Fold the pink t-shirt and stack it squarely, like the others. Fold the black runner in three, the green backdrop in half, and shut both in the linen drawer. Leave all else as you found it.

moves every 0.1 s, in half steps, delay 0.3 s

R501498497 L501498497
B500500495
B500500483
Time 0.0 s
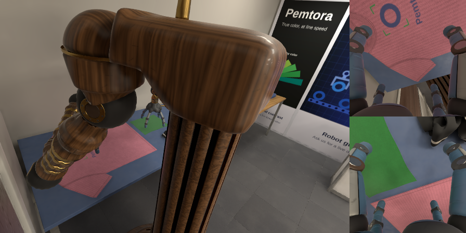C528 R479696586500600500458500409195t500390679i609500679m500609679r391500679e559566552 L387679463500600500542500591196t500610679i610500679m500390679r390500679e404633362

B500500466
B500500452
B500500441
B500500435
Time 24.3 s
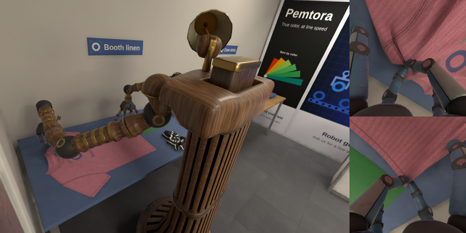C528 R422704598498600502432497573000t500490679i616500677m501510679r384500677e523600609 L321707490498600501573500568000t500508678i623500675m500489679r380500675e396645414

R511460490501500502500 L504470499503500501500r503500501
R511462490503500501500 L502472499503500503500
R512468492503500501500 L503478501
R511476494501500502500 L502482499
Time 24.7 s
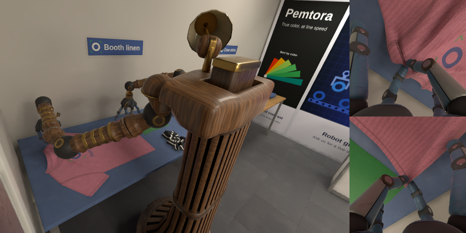C528 R424696596496600503432495573000t500490679i616500677m501510679r384500677e525594610 L322701490497600503573500568000t500508678i623500675m500489679r382500676e396644412

R508486497 L503488501
R504492499
hold
hold
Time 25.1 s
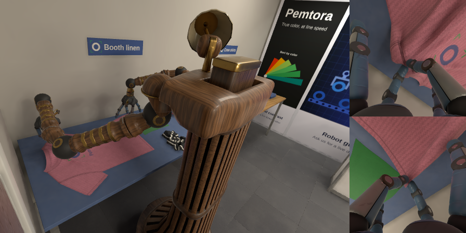C528 R425689594495600505432493573000t500490679i616500677m501510679r384500677e528590612 L321696489496600505573500568000t500508678i623500675m500489679r384500677e395642411

L504496499
L504496499
hold
hold
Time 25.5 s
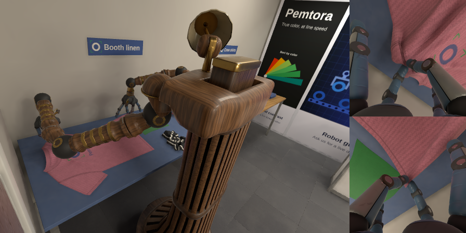C528 R425688594495600505432493573000t500490679i616500677m501510679r384500677e528589612 L321696490496600505573500568000t500508678i623500675m500489679r384500677e395642411

hold
R504496501 L502494499
R504488501e492492496 L502486499e498486505
R502478499e492480496 L504476501e498474505
R502466499e492474496 L504466501e498466507
R504460499e495470498 L504458499e499462509
R504452501e495464498 L502448499e497456510
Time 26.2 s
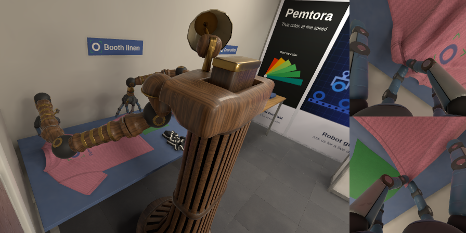C528 R425687594495600505432493573000t500490679i616500677m501510679r384500677e528586612 L321694490496600505573500568000t500508678i623500675m500489679r384500677e395640410

R504454501e495466498 L503452501e497456510
R504460499e495468498 L504460501e499460509
R502462499e492468496 L504462499e499460509
R502458499e492466496 L502458499e498458507
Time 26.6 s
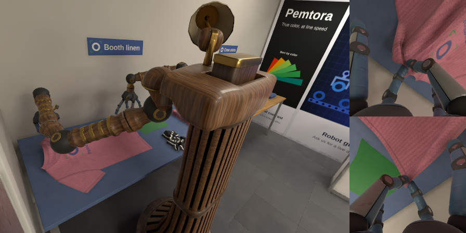C528 R425677594495600505432493573000t500490679i616500677m501510679r384500677e528578612 L321685490495600505573500568000t500508678i623500675m500489679r384500677e395631410

R504460501e495468498 L502458499e496458508
R504462501e495472498 L504460501e499462509
R504462501e493470498 L504460501e499462509
R502462499e492470496 L504462501e499460509
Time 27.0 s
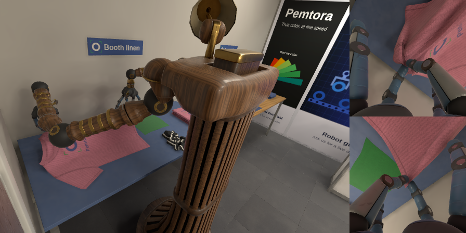C528 R425670594495600505432493573000t500490679i616500677m501510679r384500677e528571612 L321678490496600505573500568000t500508678i623500675m500489679r384500677e395625410

R502460499e492468496 L502458499e499458509
R504460499e492466496 L502458499e499458509
R504460501e495466498 L504460501e498458507
R504462501e495470498 L504462501e498460507
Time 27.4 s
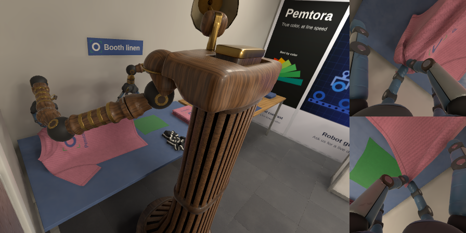C528 R425662594495600505432493573000t500490679i616500677m501510679r384500677e528563612 L321669490496600505573500568000t500508678i623500675m500489679r384500677e395617410

R504464501e492472496 L502462499e499462509
R504462499e492470496 L502458499e497460510
R502462499e492470496 L504460501e499460509
R503458501e492468496 L504458501e499458509
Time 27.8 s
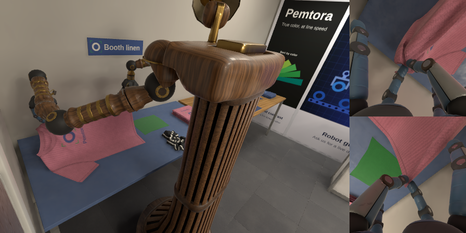C528 R425654594495600505432493573000t500490679i616500677m501510679r384500677e528555612 L321661490496600505573500568000t500508678i623500675m500489679r384500677e395608410

R504460501e492468496 L504460499e499458509
R504460501e492466496 L504458499e497458510
R504460499e492468496 L504460501e497458510
R504460499e492468496 L503458501e497458510
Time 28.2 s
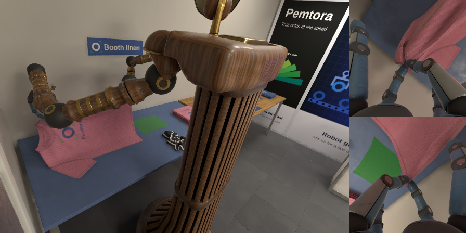C528 R425645594495600505432493573000t500490679i616500677m501510679r384500677e528547612 L321653490496600505573500568000t500508678i623500675m500489679r384500677e395600410

R504464501e492472496 L502462499e499460509
R504472501e492476496 L504472499e501464510
R504484501e492486496 L504484501e501476510
L504492501e497488510
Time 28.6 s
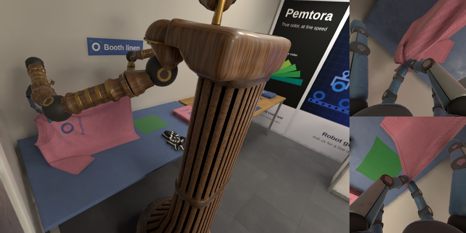C528 R425637594495600505432493573000t500490679i616500677m501510679r384500677e528538612 L321645490496600505573500568000t500508678i623500675m500489679r384500677e395592410

hold
L502494499501500502500
hold
hold
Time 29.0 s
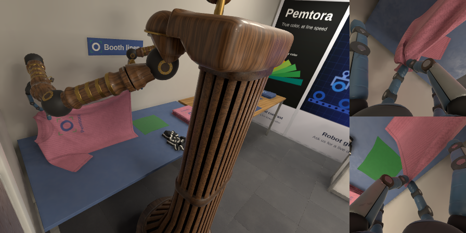C528 R425634594495600505432493573000t500490679i616500677m501510679r384500677e528534612 L321641490496600505573500568000t500508678i623500675m500489679r384500677e395587410

hold
hold
R503488501503500501500 L503488501503500501500
R502474499504500505500 L501476504503500503500
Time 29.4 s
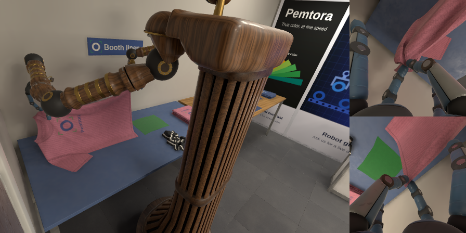C528 R425634594495600505432493573000t500490679i616500677m501510679r384500677e528534612 L321641489495600505573500568000t500508678i623500675m500489679r384500677e396587410

R502460499506500506500 L499462504506500506500
R503450503509500507500 L499452504507500508500
R501440504510500509500e506460500 L496444508510500509500
R498436507510500511500e508456499 L493440511512500510500
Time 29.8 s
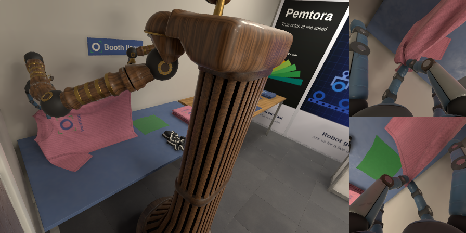C528 R425630594493600507432490573000t500490679i616500677m501510679r384500677e529532612 L321638490494600507573500568000t500508678i623500675m500489679r384500677e396587409

R495434510512500510500e508458497 L492440513512500510500
R493436511512500510500 L491442516512500510500
R491438512512500510500 L487440517513500512500e492482501
R492440513510500511500 L487442517513500512500e492480501
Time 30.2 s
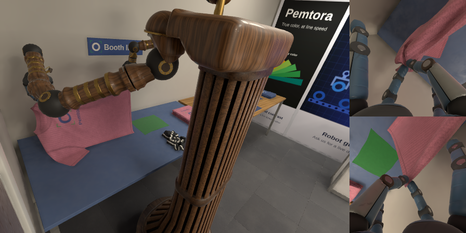C528 R424616596485598516433478571000t500490679i616500677m501510679r384500677e532521613 L318625493485598516573500568000t500508678i623500675m500489679r384500677e395586406

R490442514511500513500 L487442517512498510500
R490444514513500512500 L485444518512500510500
R490444514512500510500 L484446521511500513500
R489446517512500510500e499472492 L484448521511500513500
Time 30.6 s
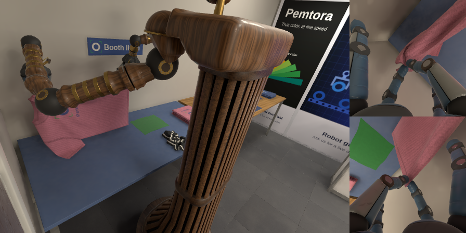C528 R421604599478595523435468569000t500491679i616500677m501510679r384500677e534515612 L315614497478595524573500568000t500508678i623500675m500489679r384500677e394583405

R486450520513500512500e499474492 L483450523513500512500
R483450523513500512500e497480492 L482450526513500512500
R482450526512500510500e495486493 L479450529513500512500
R479452529512500510500e494488494 L475452530512500510500
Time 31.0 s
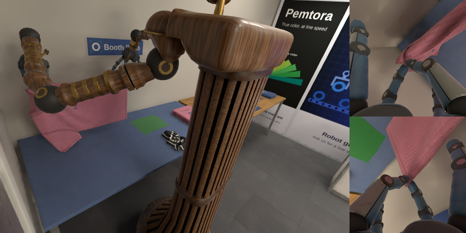C528 R417591603469589533439455565000t500491679i616500677m501511680r384500677e537506611 L310601502469589533573500568000t500508678i623500675m500489679r384500677e393581406

R475456532511500513500e491488493 L473454531512500510500
R472456534511500513500 L474454533511500513500
R475460530510500511500 L475460532511500513500
R480466526510500509500 L478464527510500511500e492484518
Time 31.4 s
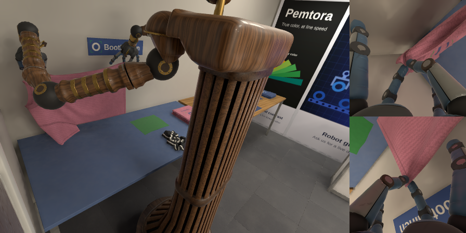C528 R412582609463584540443446561000t500491679i616500677m501511680r384500677e537503610 L304592508464584540573499568000t500508678i623500675m500489679r384500677e392578408

R486476520509500507500 L484474521507500508500
R490484514506500506500 L490480514506500504500
R496490508
L503494501
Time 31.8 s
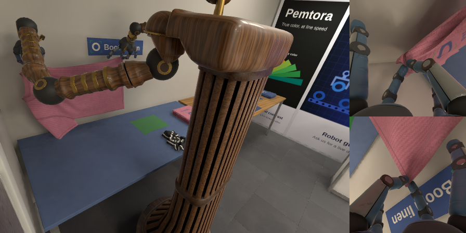C528 R405574615457578546447437557000t500491679i616500677m501511680r384500677e536501609 L298584515458578546573500568000t500508678i623500675m500489679r384500677e390575411

L504496501501500502500
hold
L506498498
hold
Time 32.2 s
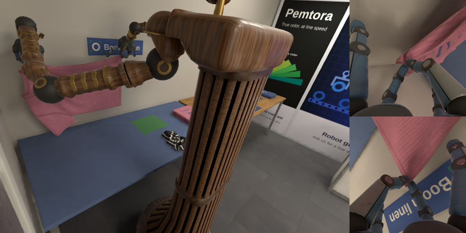C528 R404573617456576547448435556000t500491679i616500677m501511680r384500677e536501609 L296583517457577547573500568000t500508678i623500675m500489679r384500677e390574412

R506498500
L504496501
hold
hold
hold
